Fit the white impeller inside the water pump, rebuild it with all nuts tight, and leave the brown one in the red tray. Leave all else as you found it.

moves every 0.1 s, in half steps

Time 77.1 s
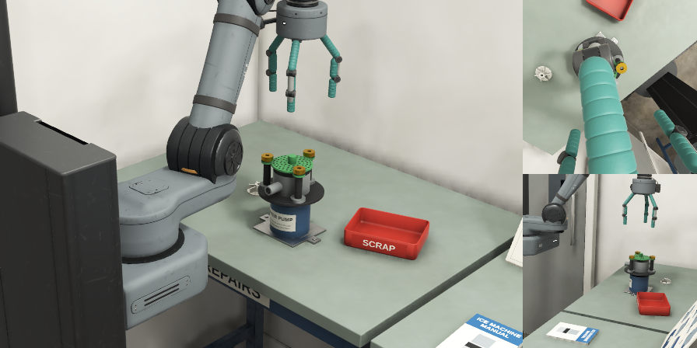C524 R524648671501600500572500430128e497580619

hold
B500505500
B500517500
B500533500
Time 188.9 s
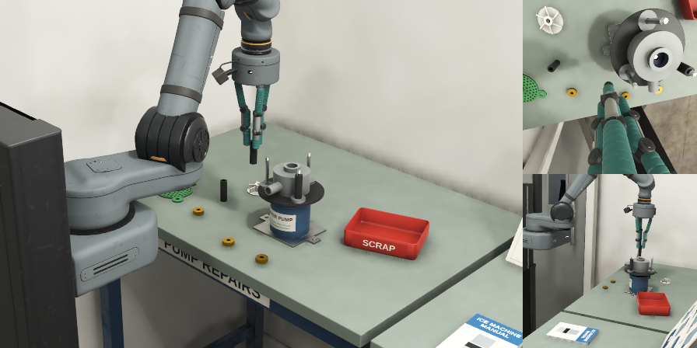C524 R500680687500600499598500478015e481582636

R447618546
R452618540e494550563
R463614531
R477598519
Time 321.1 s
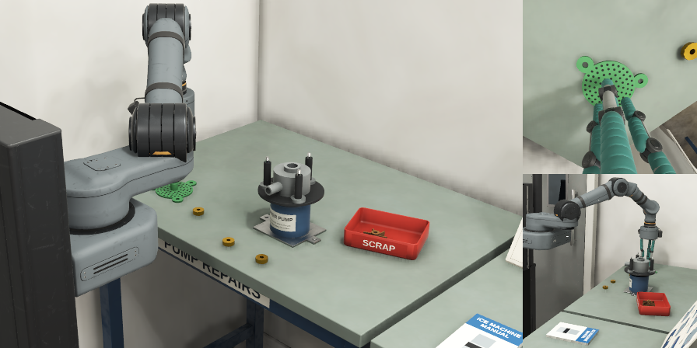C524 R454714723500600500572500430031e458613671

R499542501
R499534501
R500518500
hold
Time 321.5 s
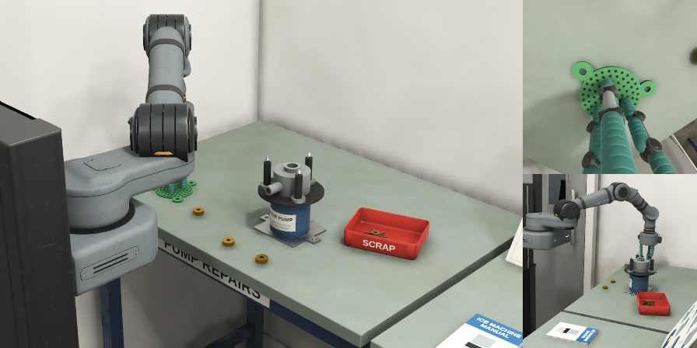C524 R454721723500600500571500430031e457618673

hold
hold
R500500500500500500481
hold
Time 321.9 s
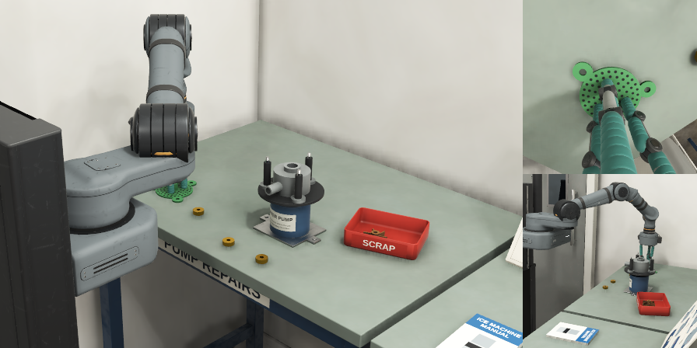C524 R454721723500600500571500430030e458618673

hold
hold
hold
hold
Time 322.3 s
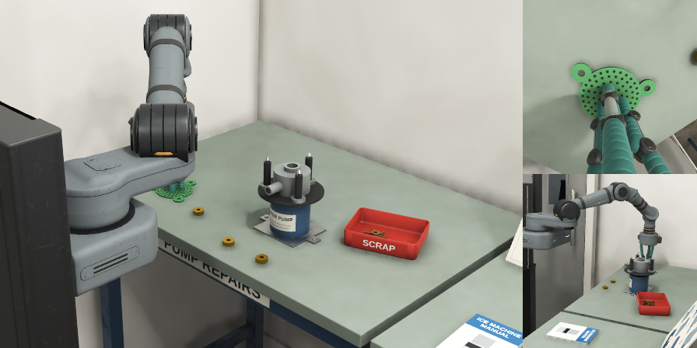C524 R454721723500600500571500430017e458618673

R500498500
R500490500
R501476499
R514446491
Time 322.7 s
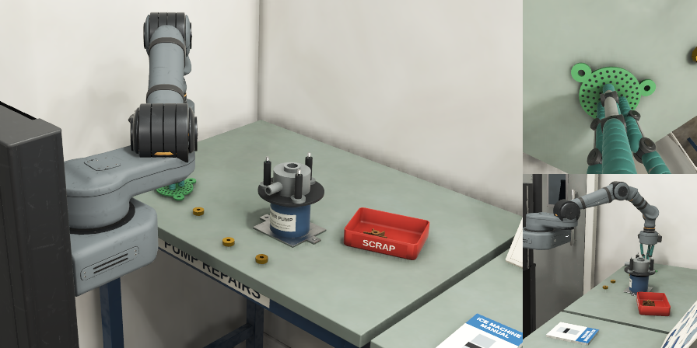C524 R454719723500600500571500430017e458616672

R532418477
R554408462
R570410450
R583418443
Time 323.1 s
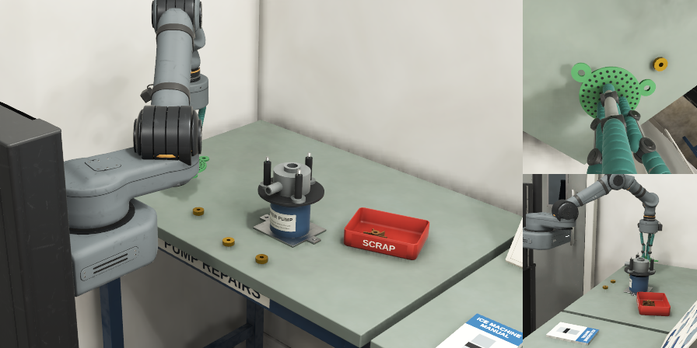C524 R465700716500600501571501430017e465602662

R585426440
R591432437
R592436435
R595442432
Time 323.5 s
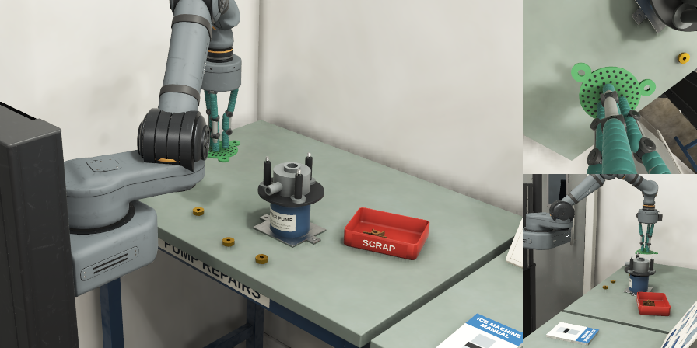C524 R484685702500600501571501430017e475591648

R598446432
R598452432
R599456431
R599466431
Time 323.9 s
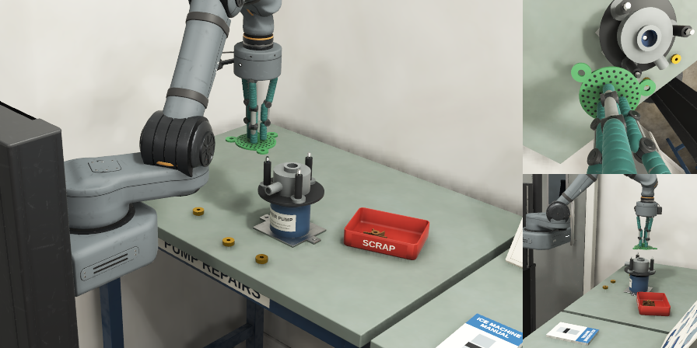C524 R505674687500600500571500430017e485585634

R595476435
R574498449500500500500
R550518467e529512480
R522526485
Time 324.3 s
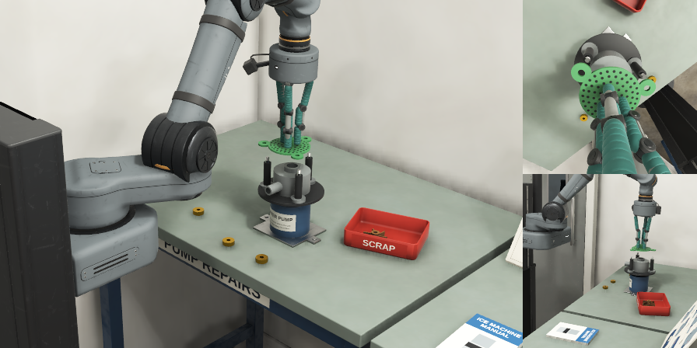C524 R522673676500600500571500430017e493585627

R506522497
R499516501
R499510501
hold
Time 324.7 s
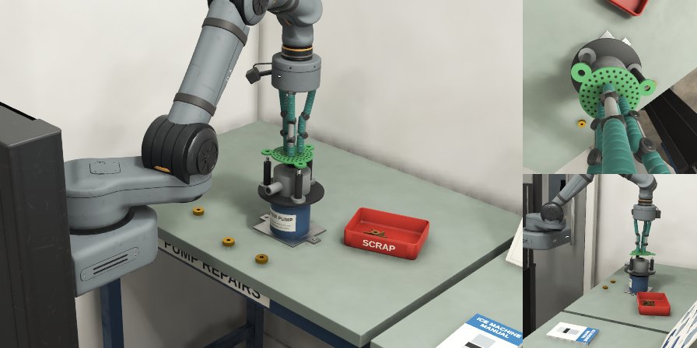C524 R522677676500600500571500430017e494586627

hold
hold
hold
hold
R500502500500504500500
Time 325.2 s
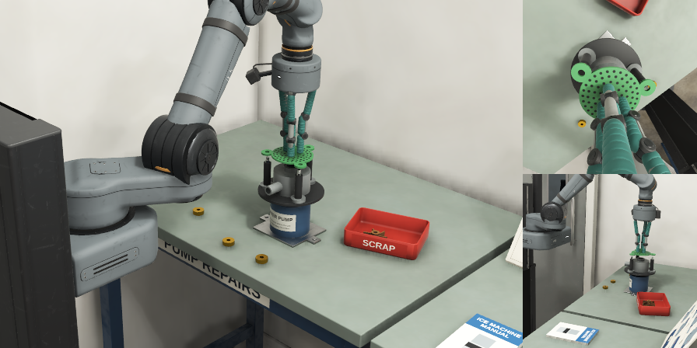C524 R522677676500600500571500430017e494586627

R500506500500508500500
R500508500500506500500
R501508499
R501510499
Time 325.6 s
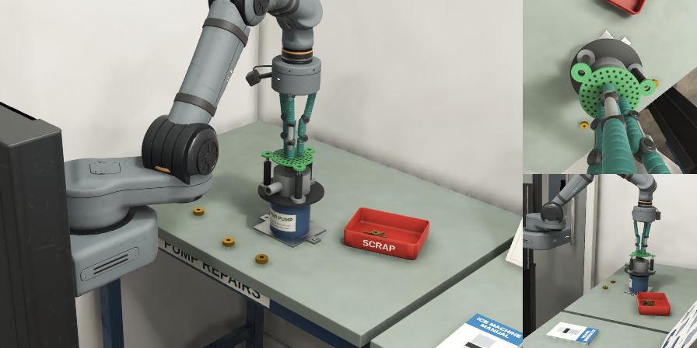C524 R522678675500600500568500427017e494586627

R500514500
R500516500
R500516500
R500510500
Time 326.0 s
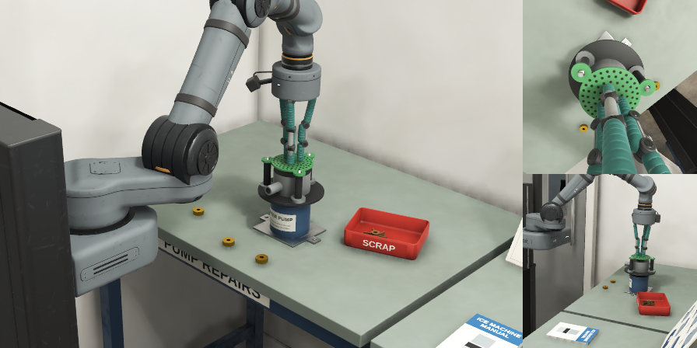C524 R522681675500600500568500427017e495587628

hold
hold
R500500500500500500514
hold
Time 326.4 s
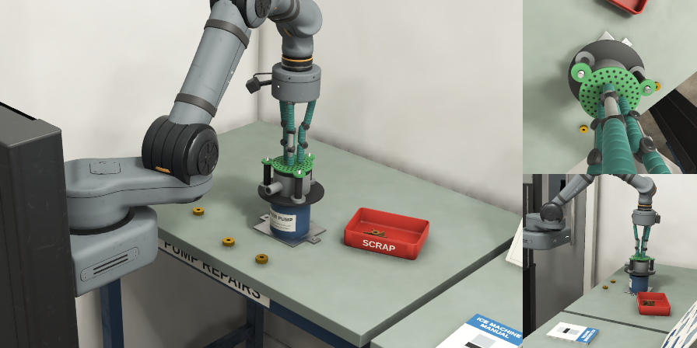C524 R522682675500600500568500427019e495587628

hold
hold
hold
hold
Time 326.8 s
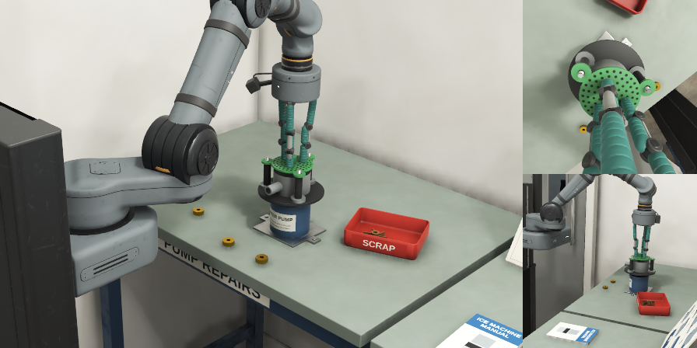C524 R522682675500600500568500427031e495587628

R500480500
R500444500
R495432490500498500500
R488454475500494500500
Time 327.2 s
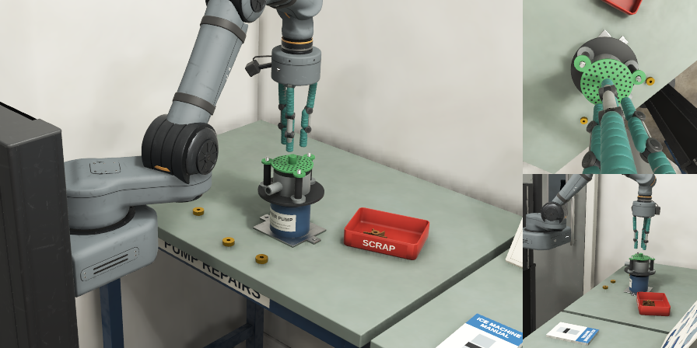C524 R522671674500600501569500428031e493584626

R478486450499492501508
R468516422499490501500
R461540407500490500500
R459558408500490500500
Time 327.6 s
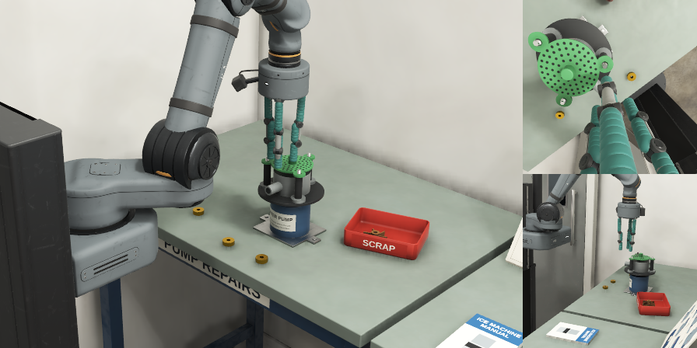C524 R515676657501600501575500433039e488578613

R463574419499490501500
R470590432499492501500
R478602444499492501500
R483608457499490501500
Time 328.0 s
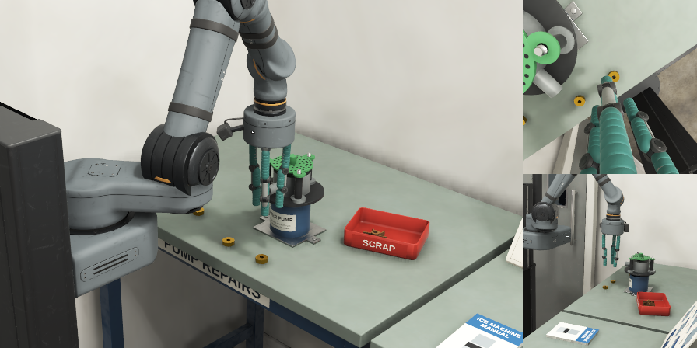C524 R508697643500600500579500439039e489579608

R489602471500490500500e527542533
R494588486500490500500e524546533
R498560493500492500500
R500528497
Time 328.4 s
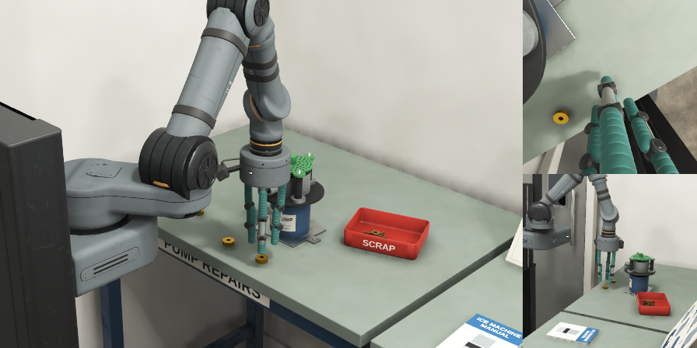C524 R507714640500600499583500444039e494588616

hold
hold
hold
hold
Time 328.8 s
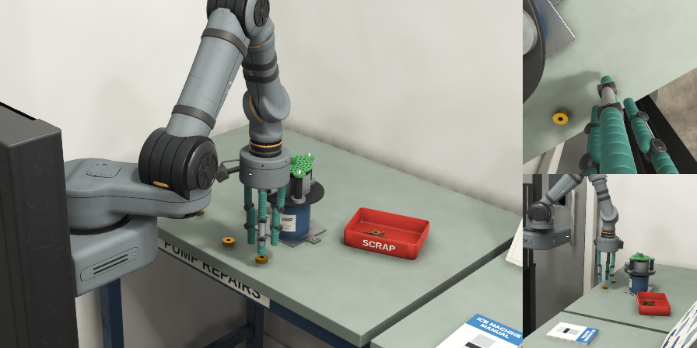C524 R507714640500600500583500444039e494588616

R499520501500500500497
R497540500
R499542501
R501532501
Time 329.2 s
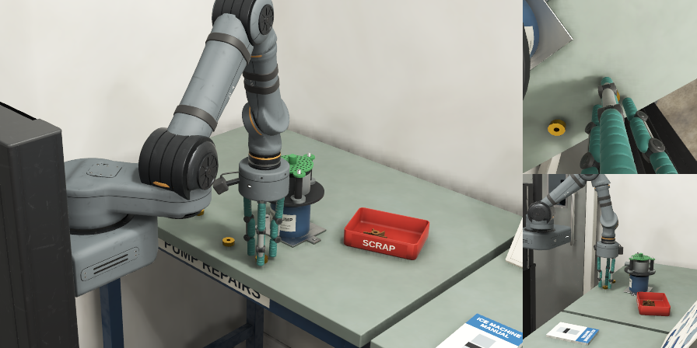C524 R507721641500600499583500444036e496593620

R501516499
hold
R500500500
hold
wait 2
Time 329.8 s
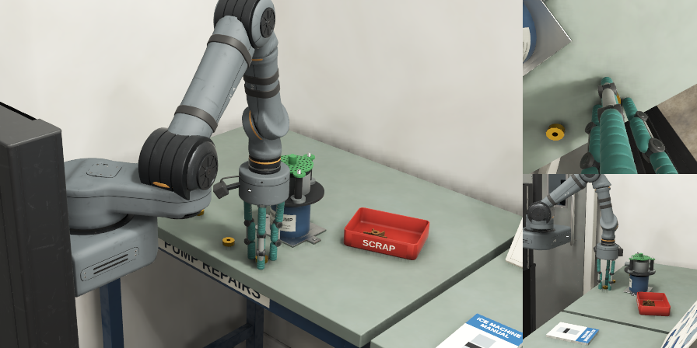C524 R507722640500600500583500444036e496594621

R499500499500500500480
hold
R500500500
hold
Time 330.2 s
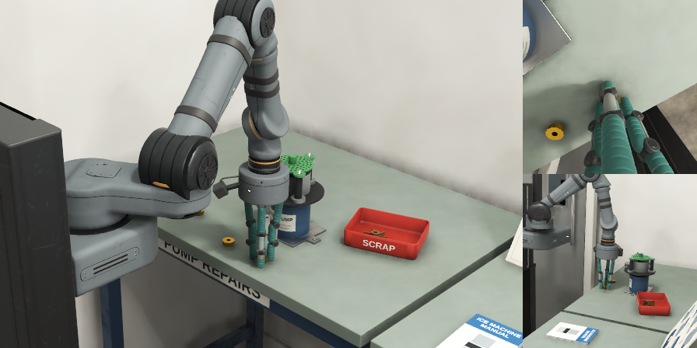C524 R507722640500600500583500444025e496594621

hold
hold
hold
hold
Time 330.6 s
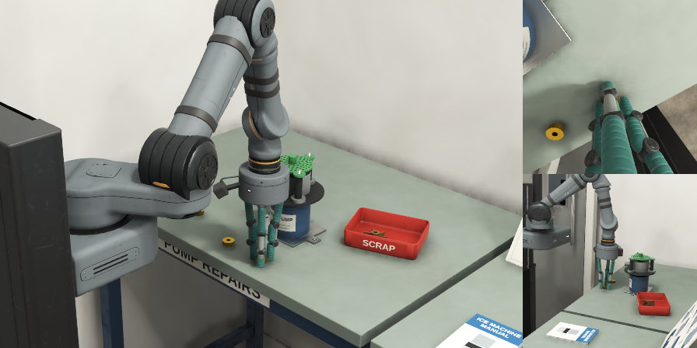C524 R507722640500600500583500444024e496594621

R500494500
R500486500500500500490
R501464501500478500500
R503438503500436500500
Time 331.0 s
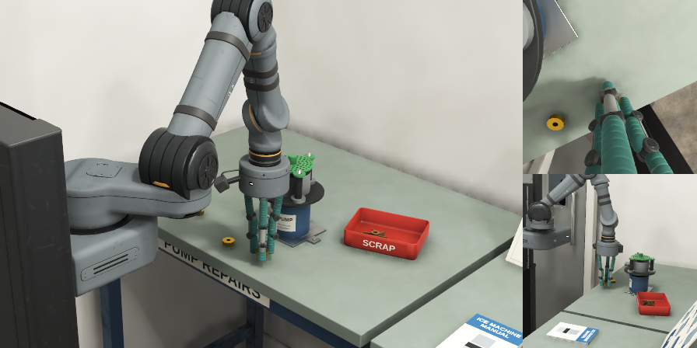C524 R507717641500600500589500455023e495591619

R506418508500408500500
R509404514500398500500
R518400522500396500500
R524404530499398501500
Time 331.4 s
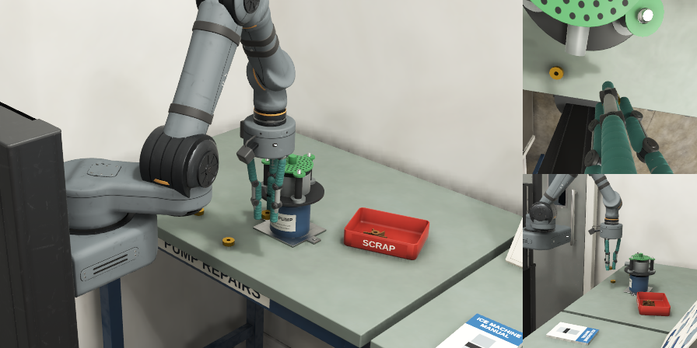C524 R510696644500600501596499529023e490581609

R533410541499398501500
R540416551500396500500
R545426555500396500500
R549440559500398500500
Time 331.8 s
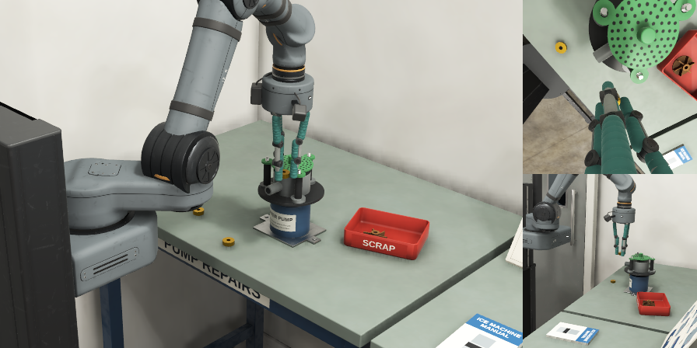C524 R518678654500600500548500588023e490579609

R546460556501398499500
R537482545501396499500
R524500527501420499500
R509514511501462499500
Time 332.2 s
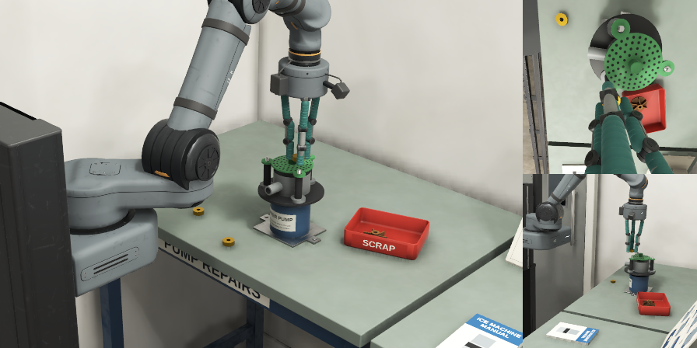C524 R525675662500600500485500599023e494582616

R503518503
R500512500
R500506500
hold
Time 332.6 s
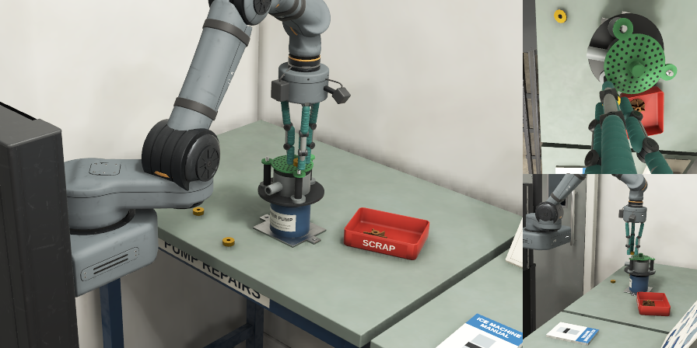C524 R525678662500600500484500599023e495583617

hold
hold
R501506501
R501512501
R501514499
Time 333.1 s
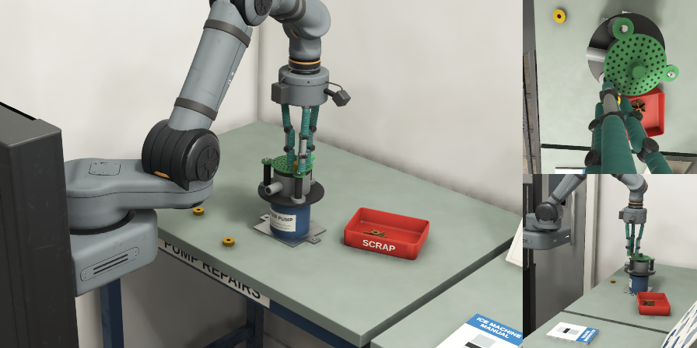C524 R526679663500600500484500599023e495584617

R501514499
hold
hold
hold
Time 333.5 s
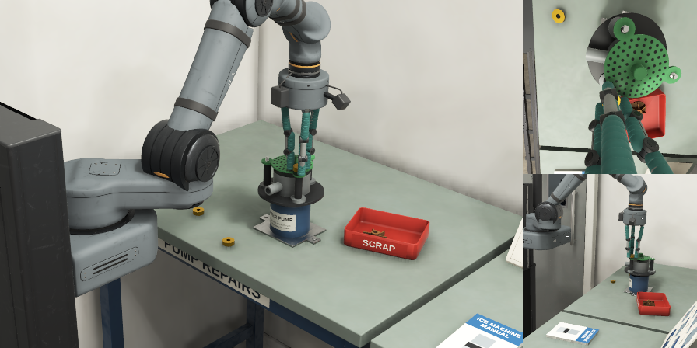C524 R526681662500600500484500599023e495584617

R500502500500550500500
R500502500499600501500
R500502500499616501500e503504500
R500500500499620501500
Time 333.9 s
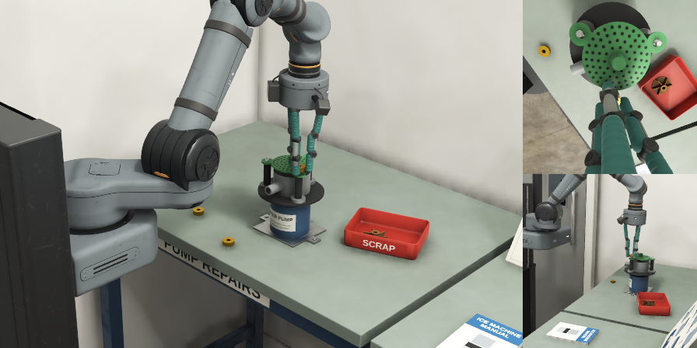C524 R526681662500600501551499586023e495584617

R500500500499620501500
R500500500497618500500
R500500500499618501500
R500500500499618501500
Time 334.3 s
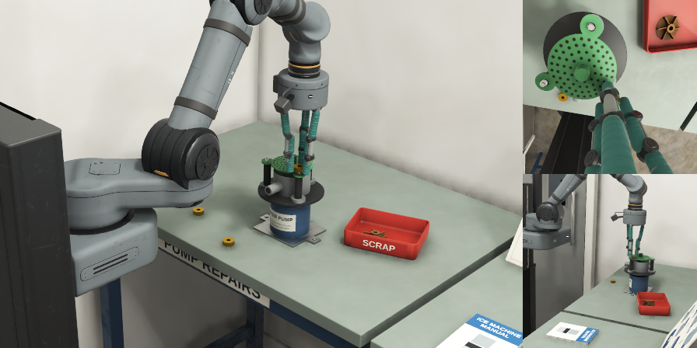C524 R525681662500600500599500513023e495583618

R501500501499618501500
R501500501499620501500
R501500501499620501500
R501500501499620501500e501502499
